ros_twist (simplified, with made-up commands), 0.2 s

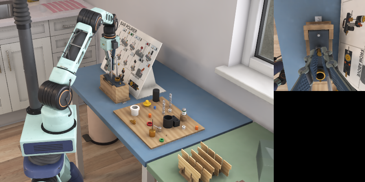R 292 540 147, 0 1 -100, 81 59 1, 11. Base. Camera 188 -1323 1001, 12 87 -48, 99 -13 1

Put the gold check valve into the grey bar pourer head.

twist: {linear: {x: 0.000, y: 0.001, z: -0.022}, angular: {x: 0.00, y: 0.00, z: 0.00}}
gripper: {position: 0.008}
cmd_vel: {linear: {x: 0.000, y: 0.000}, angular: {z: 0.00}}
